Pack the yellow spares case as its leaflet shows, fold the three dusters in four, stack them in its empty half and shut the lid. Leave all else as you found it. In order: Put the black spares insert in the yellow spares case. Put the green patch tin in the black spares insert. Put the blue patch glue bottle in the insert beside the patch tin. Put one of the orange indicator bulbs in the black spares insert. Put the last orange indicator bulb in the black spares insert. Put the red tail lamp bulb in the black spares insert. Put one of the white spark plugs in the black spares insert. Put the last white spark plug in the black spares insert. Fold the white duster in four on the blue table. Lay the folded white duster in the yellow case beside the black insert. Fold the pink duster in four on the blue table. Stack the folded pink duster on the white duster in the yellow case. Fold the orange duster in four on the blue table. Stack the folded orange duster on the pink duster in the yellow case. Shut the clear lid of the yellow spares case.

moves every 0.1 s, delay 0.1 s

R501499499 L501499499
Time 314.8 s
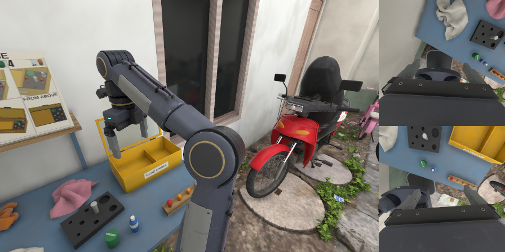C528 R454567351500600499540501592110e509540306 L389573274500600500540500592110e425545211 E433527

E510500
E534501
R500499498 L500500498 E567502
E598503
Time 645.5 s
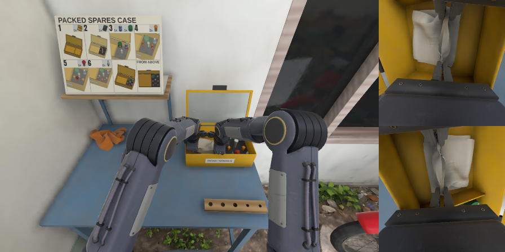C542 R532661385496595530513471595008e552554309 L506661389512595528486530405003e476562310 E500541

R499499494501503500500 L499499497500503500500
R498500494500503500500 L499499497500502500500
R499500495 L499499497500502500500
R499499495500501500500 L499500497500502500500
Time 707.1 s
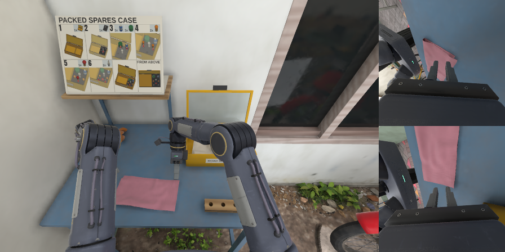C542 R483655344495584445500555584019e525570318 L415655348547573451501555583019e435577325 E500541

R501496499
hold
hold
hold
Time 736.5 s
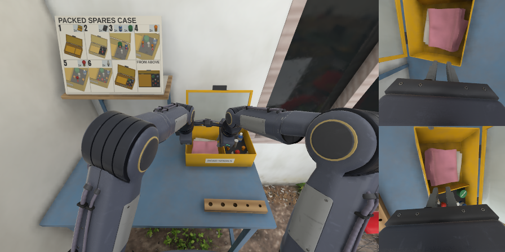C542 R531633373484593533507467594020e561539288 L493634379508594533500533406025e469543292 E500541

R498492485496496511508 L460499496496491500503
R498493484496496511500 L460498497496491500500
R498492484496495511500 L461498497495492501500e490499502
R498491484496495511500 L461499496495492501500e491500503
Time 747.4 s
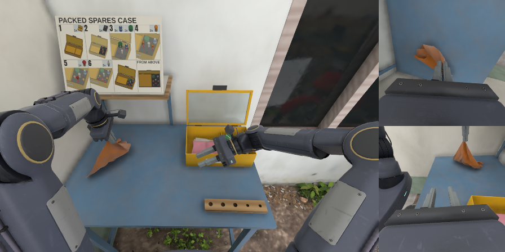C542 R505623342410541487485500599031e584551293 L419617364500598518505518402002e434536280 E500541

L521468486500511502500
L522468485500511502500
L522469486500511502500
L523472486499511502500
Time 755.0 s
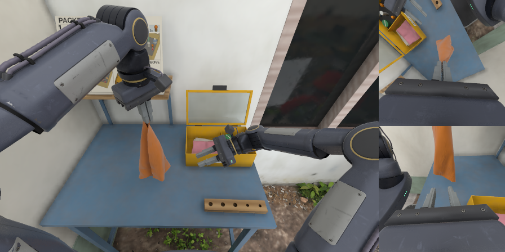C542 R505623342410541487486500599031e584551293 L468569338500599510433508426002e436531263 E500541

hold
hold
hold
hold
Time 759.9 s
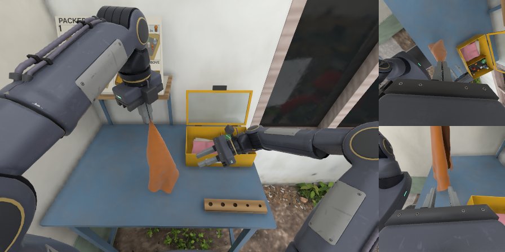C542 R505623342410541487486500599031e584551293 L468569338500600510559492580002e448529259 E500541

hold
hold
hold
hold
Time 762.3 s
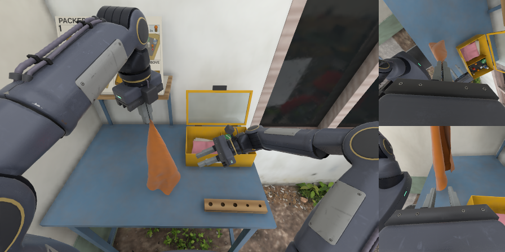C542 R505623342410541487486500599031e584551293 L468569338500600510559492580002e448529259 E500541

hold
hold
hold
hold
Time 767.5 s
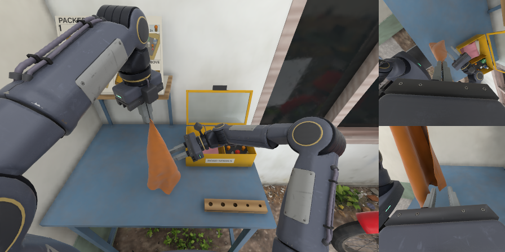C542 R475628350407530477476500597029e572566315 L468569338500600510559492580002e448529259 E500541

R489503496500500501500
R489503496
R489502496
R490502496
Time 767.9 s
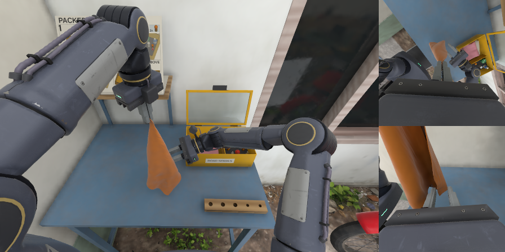C542 R471630349407529477476500597029e570567316 L468569338500600510559492580002e449529259 E500541

R489503496
R489503496
R490502497
R492502497
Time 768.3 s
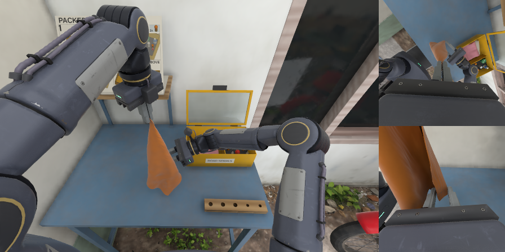C542 R466631348407529477476500597029e568568318 L468569338500600510559492580002e449529259 E500541

R495501498
hold
hold
hold
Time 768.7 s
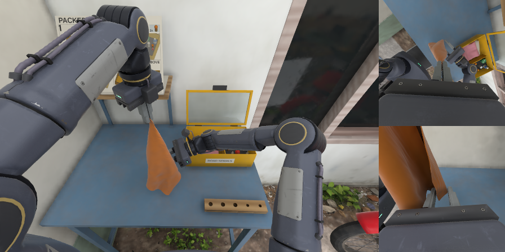C542 R465631347407529477476500597029e567569318 L468569338500600510559492580002e449529259 E500541

hold
hold
hold
hold
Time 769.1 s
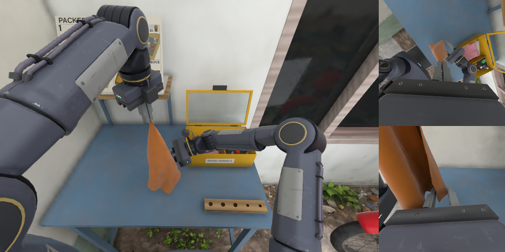C542 R465631347407529477476500597029e567569318 L468569338500600510559492580002e449529259 E500541

hold
hold
hold
hold
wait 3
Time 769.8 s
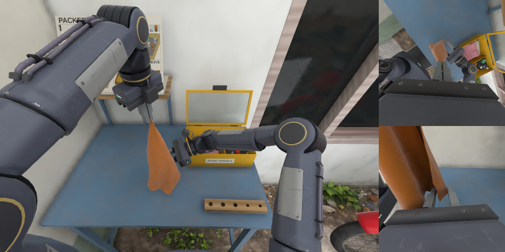C542 R465631347407529477476500597029e567569318 L468569338500600510559492580002e449529259 E500541

hold
hold
hold
hold
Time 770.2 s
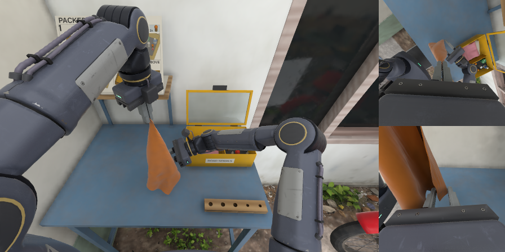C542 R465631347407529477476500597029e567569318 L468569338500600510559492580002e449529259 E500541

hold
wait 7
R500500499500500500471
hold
hold
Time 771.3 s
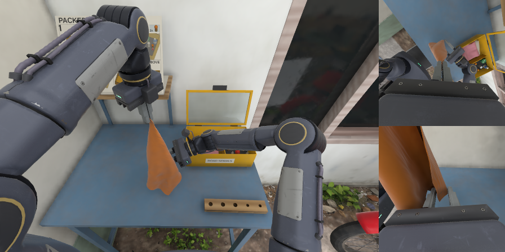C542 R465632347407529477476500597029e567569318 L468569338500600510559492580002e449529259 E500541

hold
hold
hold
hold
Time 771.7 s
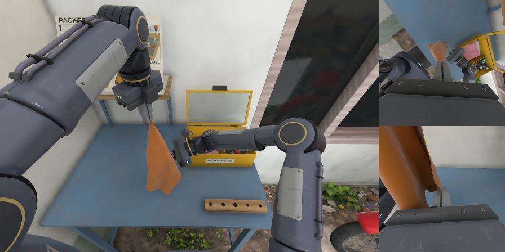C542 R465632347407529477476500597002e567569318 L468569338500600510559492580002e449529259 E500541

hold
hold
hold
hold
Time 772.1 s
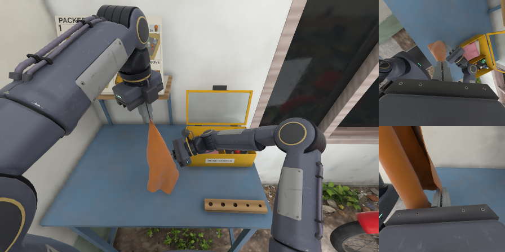C542 R465632347407529477476500597002e567569318 L468569338500600510559492580002e449529259 E500541

hold
hold
hold
R501498500501500498500 L497500500501503500500
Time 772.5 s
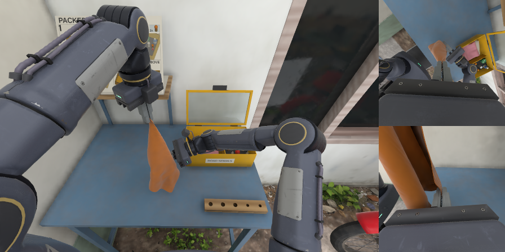C542 R465632347407529477476500597002e567569318 L468569338500600510559492580002e449529259 E500541

R502497502501501497500 L493500502502507500500
R504497504501501495500 L489500504503511499500
R506497505501501493500 L486500505503513499500
R507496506501501492500 L485500506504515499500
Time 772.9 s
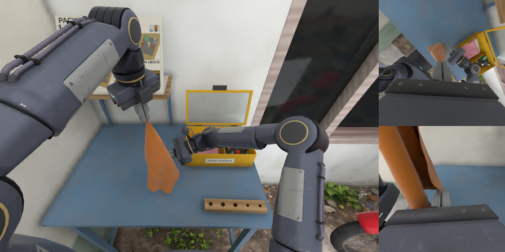C542 R466630349409536478477501597002e565565316 L463569340503599513571489570002e444529258 E500541

R507496506501502492500 L485501506504515500500
R507495506501502492500 L486501506504515500500
R507495505501501491500 L486501506504515500500
R506494506501501491500 L485501506504516499500
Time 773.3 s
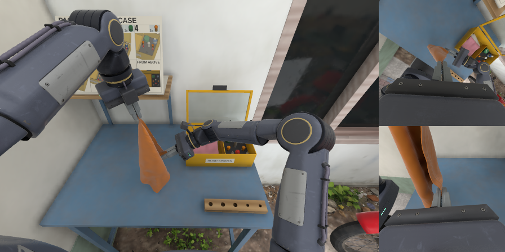C542 R470629352414548481479503598002e562559312 L457570344507598518585485551002e438530258 E500541

R506493506502502491500 L485502507504517499500
R506493506502502491500 L484503508505517500500
R506492506501502491500 L485503507505517500500
R507492507501502491500 L485503508504518499500
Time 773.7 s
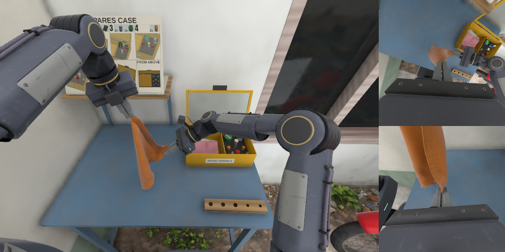C542 R472626355421559484482503598002e559554308 L450572348513597522595481526002e433530258 E500541

R507492506501502491500 L485503508504518500500
R506492506501501491500 L486504508505517500500
R504491506502501491500 L486505507505517499500
R504491506501502491500 L486505508504518499500
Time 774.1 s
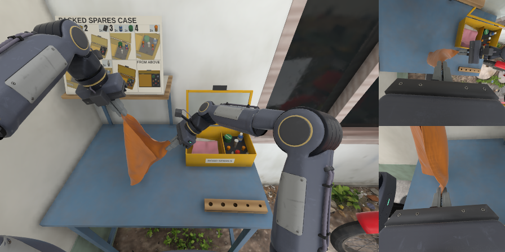C542 R475622358430570487485504599002e554550305 L444574351520595524598480498002e431531260 E500541

R505491506501502490500 L487505508504518500500
R505490506502502490500 L487505508505518500500
R505490505501502491500e486495495 L487505508505517500500
R504490506501502491500e485496496 L487505508504517499500
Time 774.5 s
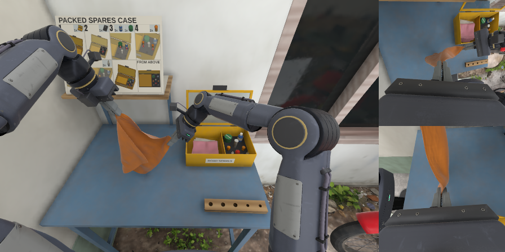C542 R477618361440580490488504599002e549548302 L438576356527593523594480471002e431532265 E500541

R504490506501501491500 L488506508504518499500
R503489506501501491500 L489507508505518500500
R503489505502502491500 L489507508505517500500
R504489505502502491500 L488507508504517500500
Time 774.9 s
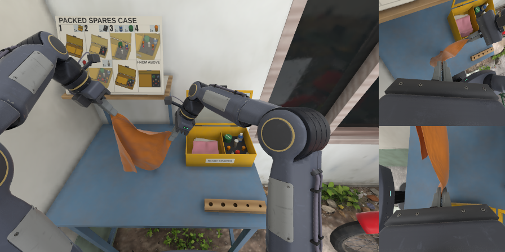C542 R478614364452587492491504600002e544547301 L432580360534592521582482446002e432533271 E500541

R503489505501502491500 L488507508504518500500
R502489506501502491500 L490507508505518499500
R502488506501501491500 L491508508505517499500e500509523
R502487505501501491500 L491508508504517500500e500510524
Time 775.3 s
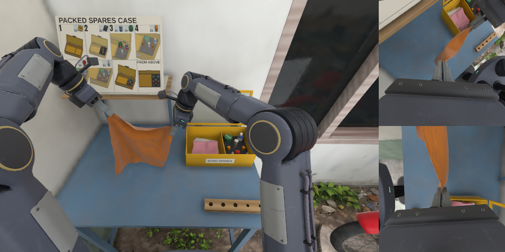C542 R479609367464593495494503600002e538548301 L427583364540590517564485424002e431536281 E500541

R502488505501502491500 L491508509504517500500
R502487505502502490500 L490508508505518499500
R501488505501502491500 L491508508505517499500
R500488505501502492500 L493508507504516500500
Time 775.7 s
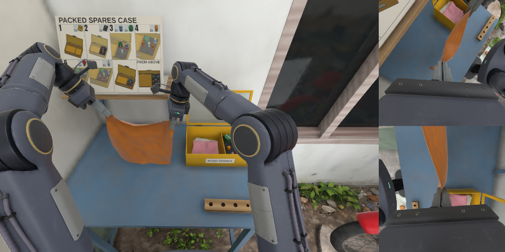C542 R480604370478597497497502600002e530550303 L423587368545589511541491409002e429541290 E500541

R500488505501501492500 L494508508504516500500
R500488505501501492500 L495508508504516500500
R500488505501502492500 L494508507504516500500
R499488505501502492500 L495508507504515500500
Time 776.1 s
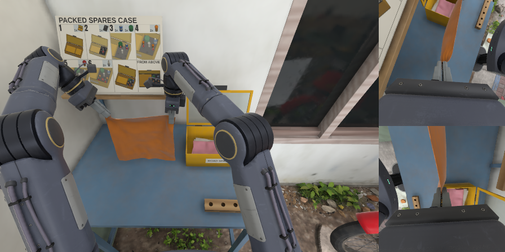C542 R479599373490599499499501600002e522556306 L420591372547588505518496402002e426548298 E500541

R499488503501501492500 L495507507504514499500
R500491502501501493500 L496506505503512499500
R501494501501501496500 L498504503502507500500
L500501501501503501500
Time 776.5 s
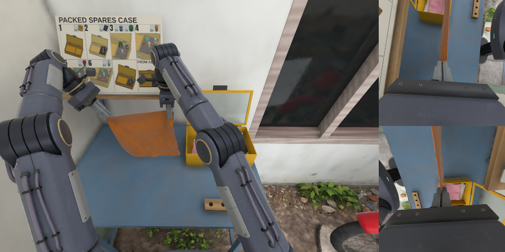C542 R479595374500600500501500600002e514568311 L418594375549587500500500400002e423553304 E500541

hold
L501499498500500500500
hold
hold
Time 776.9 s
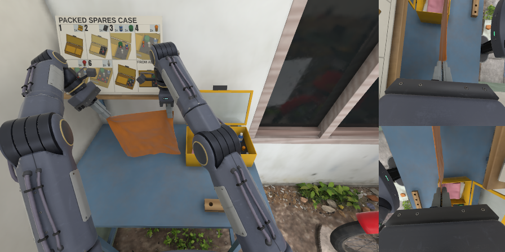C542 R479595375500600500501500600002e514569312 L418594375548588500500500400002e423554304 E500541

hold
L502499499
R503499497 L503499499
hold
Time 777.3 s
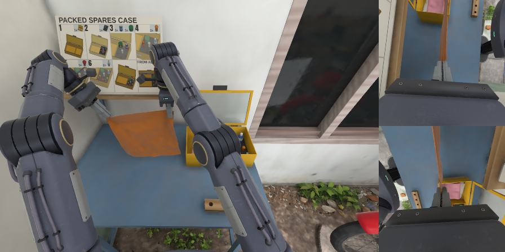C542 R479595374500600500501500600002e514567311 L418594375548588500500500400002e423554304 E500541

R502499498
hold
hold
hold
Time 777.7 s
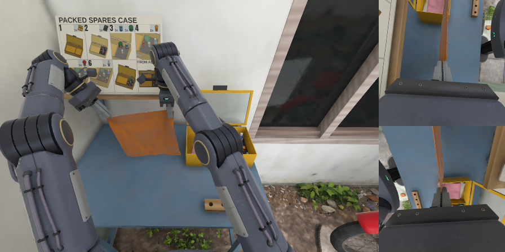C542 R479595374500600500501500600002e514567311 L418594375548588500500500400002e423554304 E500541

hold
hold
hold
hold
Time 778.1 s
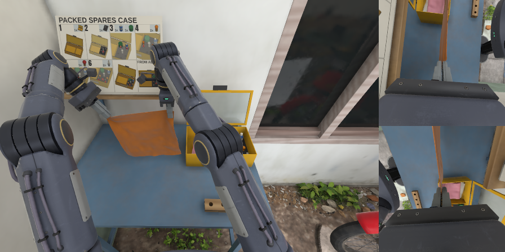C542 R479595374500600500501500600002e514567311 L418594375548588500500500400002e423554304 E500541

hold
hold
hold
hold
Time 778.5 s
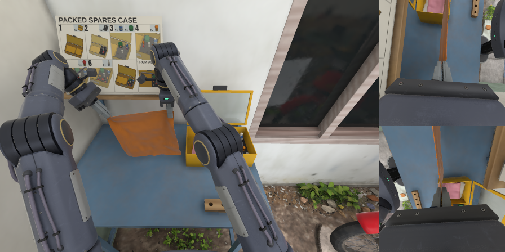C542 R479595374500600500501500600002e514567311 L418594375548588500500500400002e423554304 E500541

hold
hold
R499508496 L500501496
R498516494 L499504494
R498519492 L499505493
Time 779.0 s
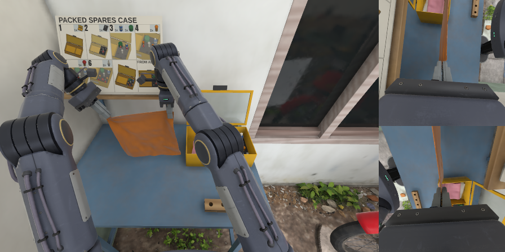C542 R478597374500600500501500600002e516562308 L418595374548588500500500400002e423553303 E500541

R498519492 L499506492
R499516489 L500509489
R500514486 L501512485
R501514483 L501514483
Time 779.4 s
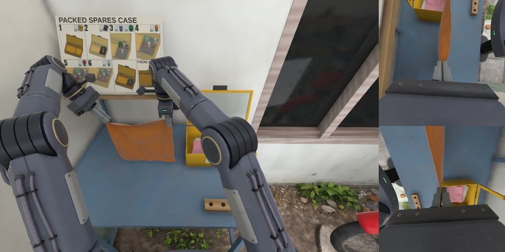C542 R477606370500600500501500600002e519555302 L417599370548588500500500400002e423549298 E500541

R501514483 L501513484e504492491
R501514484 L501514484
R501514484 L501514484
R501512482 L500512482
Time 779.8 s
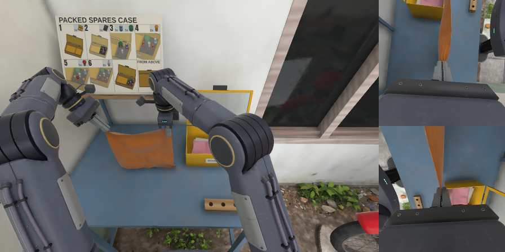C542 R477612363500600500501500600002e522549297 L417606364548587500500501400002e424545293 E500541

R501512479 L501511479
R501511478 L501511478
R501511478e501490487 L501511478
R501511478 L501511479
